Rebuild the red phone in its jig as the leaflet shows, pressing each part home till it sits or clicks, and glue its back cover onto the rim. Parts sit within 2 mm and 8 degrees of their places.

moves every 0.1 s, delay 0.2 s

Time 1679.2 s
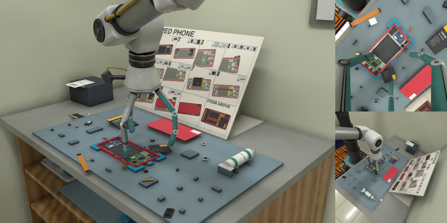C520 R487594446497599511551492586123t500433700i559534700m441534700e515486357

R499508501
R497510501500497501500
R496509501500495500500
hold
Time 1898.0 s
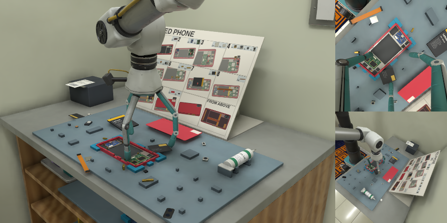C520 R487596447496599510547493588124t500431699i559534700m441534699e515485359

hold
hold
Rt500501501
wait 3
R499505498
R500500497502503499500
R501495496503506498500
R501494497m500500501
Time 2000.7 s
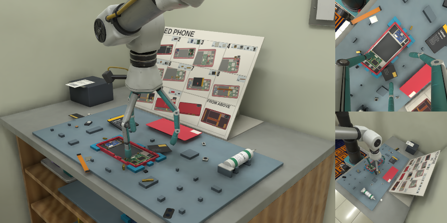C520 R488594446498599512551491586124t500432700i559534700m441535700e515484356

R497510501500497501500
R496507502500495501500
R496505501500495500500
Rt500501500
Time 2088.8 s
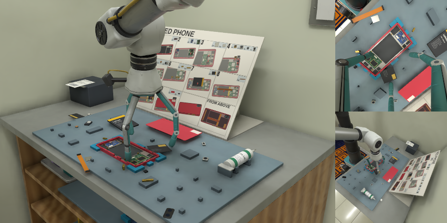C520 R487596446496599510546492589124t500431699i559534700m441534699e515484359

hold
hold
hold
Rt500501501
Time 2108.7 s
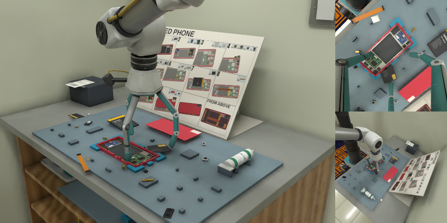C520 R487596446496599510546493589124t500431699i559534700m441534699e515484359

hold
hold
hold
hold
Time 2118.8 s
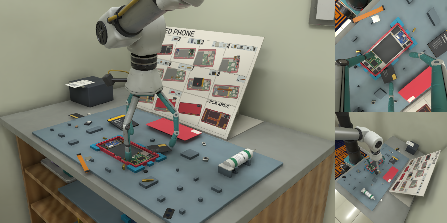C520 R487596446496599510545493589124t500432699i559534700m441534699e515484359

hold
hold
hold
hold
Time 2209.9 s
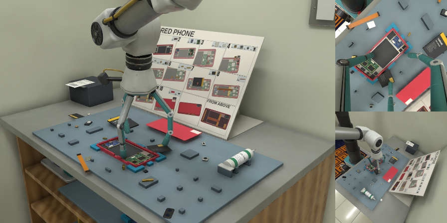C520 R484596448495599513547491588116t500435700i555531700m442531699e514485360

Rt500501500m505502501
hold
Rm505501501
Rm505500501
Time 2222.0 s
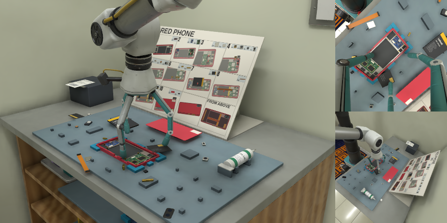C520 R484596448495599513547491588117t500435699i555531700m442532699e515485360

Rm505501502
hold
R498507499t500502500
Rt500502501m504499501
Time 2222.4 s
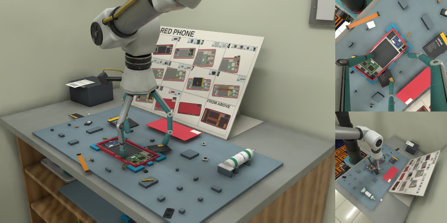C520 R484596448495599513547491588116t500435699i555531700m444533699e515485360

Rm504499501
hold
R498508499501499502500t500503500m504498501
hold
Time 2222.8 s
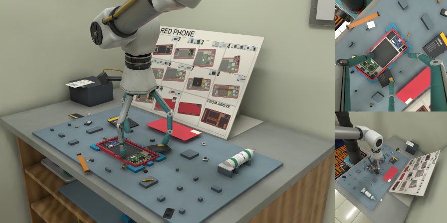C520 R484595448496599513547491588116t500435700i555531700m444534699e515485360

hold
Rt500503501m504498501
R498504498501501501500t500503501m504497501
R499498497502504500500
R499496496502505499500m504497501
R499496497502504499500
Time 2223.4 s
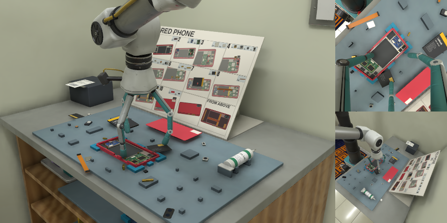C520 R484595448495599513547491588116t500435699i555531700m445533699e515485360

R498497498t500499500
Rt500498500m498501500
Rm497501499
Rm497501499
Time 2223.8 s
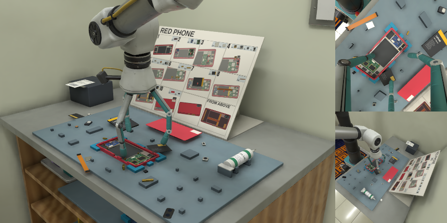C520 R484594448497599515551489585111t500438700i555531700m448531700e515485358

hold
R499505499500500501500
R499509500499499502500m499500500
R498511501499497502500
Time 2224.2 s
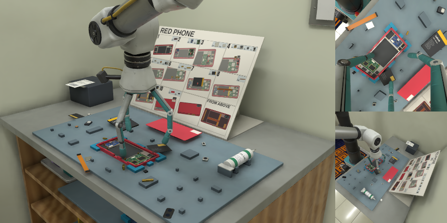C520 R484594448497599515551489585114t500436700i555531700m445532699e515485358

R496508502499494501500
hold
Rm502502501
R498506500500498501500m503503501
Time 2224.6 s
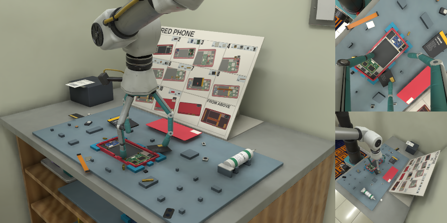C520 R484596448495599514548491587116t500436700i555531700m442530699e515485359

Rt500500499m504503501
hold
Rm505503502
R498506499
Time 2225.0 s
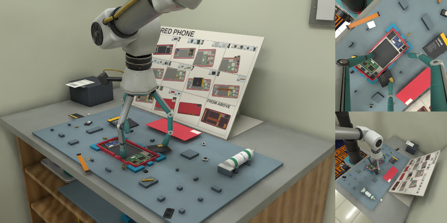C520 R484596448495599513547491588116t500436699i555531700m442531699e515485360

Rt500501501
hold
Rm504501501
Rt500501501
Rm504500501
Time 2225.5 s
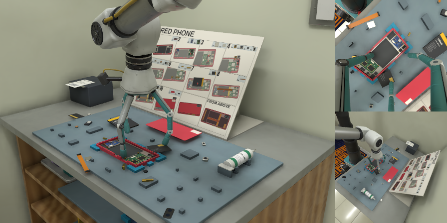C520 R484595448495599513547491588116t500435699i555531700m444533700e515485360

hold
Rt500502501m504499501
hold
Rm504498501
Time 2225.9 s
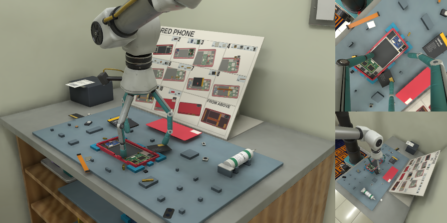C520 R484595448495599513547491588116t500435700i555531700m445534700e515485360

hold
R498507498501500501500
R498502497502502500500t500503500m503497501
R499497496502505499500
R499496497502505499500
R499496498m501497500
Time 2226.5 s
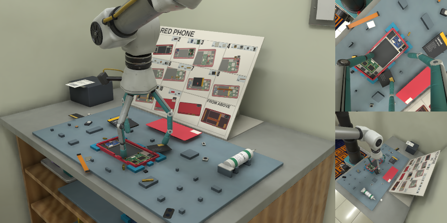C520 R484595448496599513548490587115t500436700i555531700m446534700e515485360

Rt500499500m499499500
Rt500498500m498501499
Rm497501499
hold
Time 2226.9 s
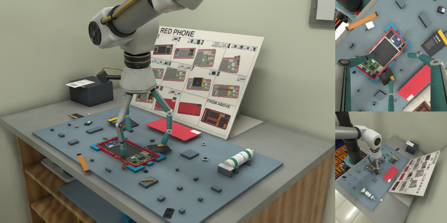C520 R485594448497599515551489585113t500437700i555531700m447531700e515485358

R498503499500500501500m499501500
R498508499
R498510500499498502500
R497509501499495502500
R496507502499494502500
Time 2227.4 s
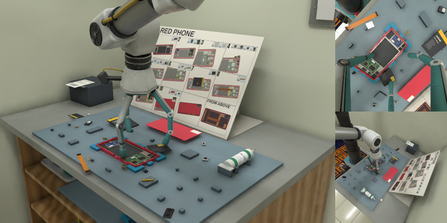C520 R484595448496599515551489585115t500436700i555531700m444532699e515485357

hold
Rm503502501
Rt500501500m504502501
Rm505502501
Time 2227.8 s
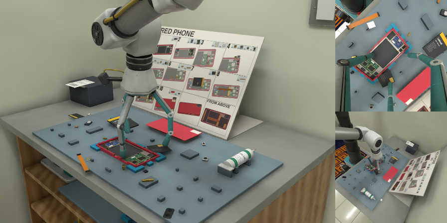C520 R484596448494599513547491588117t500435700i555531700m441531699e515485359

R498507499m506502501
Rt500501500
Rm506503502
Rm507503502
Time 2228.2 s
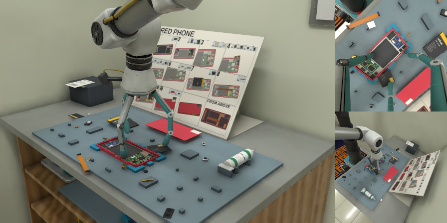C520 R484596448495599513547491588116t500436699i555531700m442531699e515485359

hold
Rm507503501
Rm508503501
hold
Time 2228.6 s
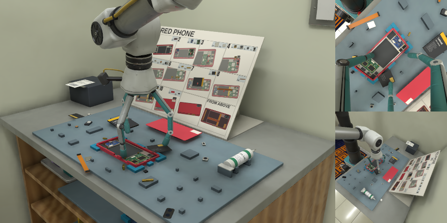C520 R484595448495599513548491587116t500436699i555531700m442531699e515485359

Rm508502502
hold
hold
Rt500501501
Rm505500501
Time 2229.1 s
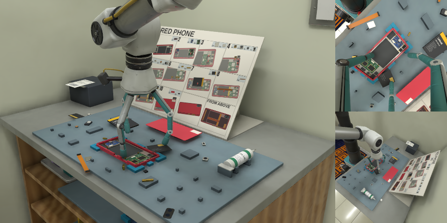C520 R484595448495599513548491588115t500436699i555531700m445534700e515485359

R498504499501500501500m505499501
R498499497502503499500m504498501
R499496497502505499500
Rm502497501
Rm500497500
Rt500499499m496499499
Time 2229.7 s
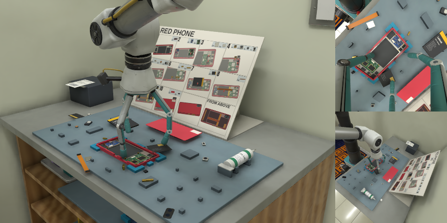C520 R484595448496599514550490586113t500436700i555531700m449534700e515486358

Rm496500499
Rm496501499
hold
R499505500e500499505
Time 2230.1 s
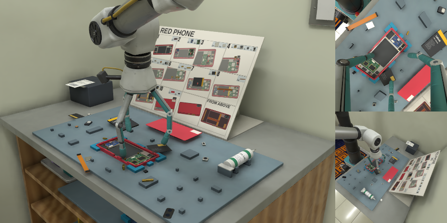C520 R484594448496599515551489585114t500436699i555531700m446532700e515485357

R499509500500499501500
R498510501499497502500
R496508501499494502500
Rt500501501
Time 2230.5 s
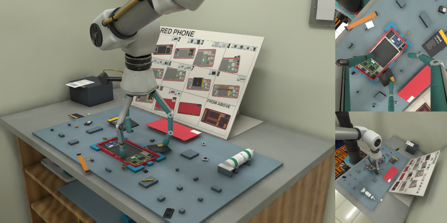C520 R485595448496599515551489585115t500435699i555531700m444532699e515485358

Rm502501501
Rm504502501
Rm505502502
Rm505501502
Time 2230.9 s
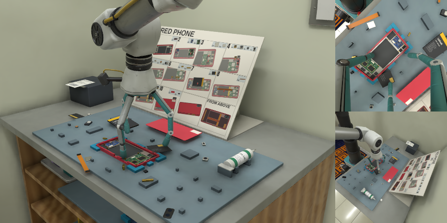C520 R484596448495599513547491588117t500436700i555531700m441531699e515485359

Rm506501502
hold
Rm506501501
Rm506500501
Rm506500501
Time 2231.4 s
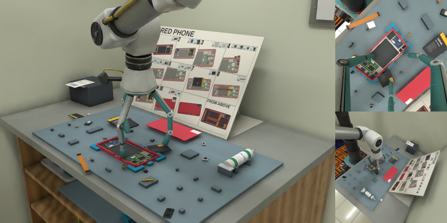C520 R484595448495599513547491588116t500436700i555531700m443533699e515485360

Rm506499501
hold
hold
hold
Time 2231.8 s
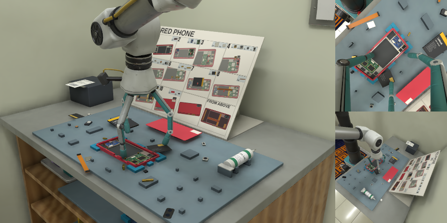C520 R484595448495599513547491588116t500436700i555531700m444533699e515485360

Rm506498501
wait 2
R497506499m505497502
R498501498502502500500
R499496497502504499500
R499496497502505499500t500502500m505497501
R498496498t500501500
